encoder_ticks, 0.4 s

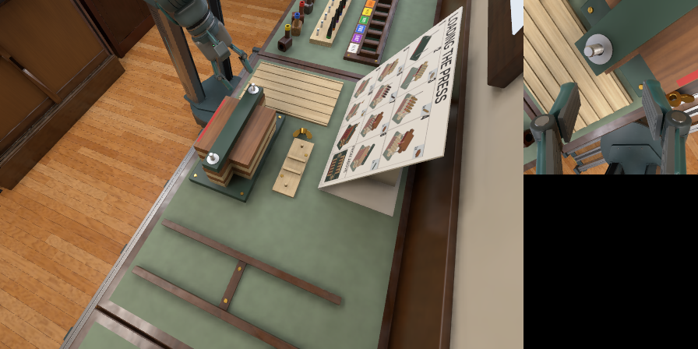R joints 38 93 79 80 24 -88 -21, 609 -315 152, 30 27 -91, -23 -91 -35, 55. Torso joints 641. Base. Camera 1015 -627 580, -34 30 -89, 73 69 -4
2475,3103,79,80,2317,1046,1810,55,641,0,0,2048

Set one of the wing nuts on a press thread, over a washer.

2585,3036,58,58,2534,1096,2051,66,641,0,0,2048
